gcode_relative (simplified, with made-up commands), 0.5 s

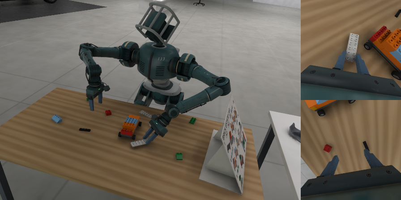R 531 -146 138, 0 1 -100, 99 11 0, 79. L 536 182 28, 49 -43 -76, -66 -75 0, 31. Base. Camera 1407 548 828, -80 -33 -50, -42 90 7

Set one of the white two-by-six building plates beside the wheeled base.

T1 G91 G1 X37.7 Y-92.1 Z-0.6 A0.0 B0.7 C-45.6 S78.6
T2 G91 G1 X-0.2 Y-0.3 Z-10.4 A0.0 B0.0 C0.0 S0.0
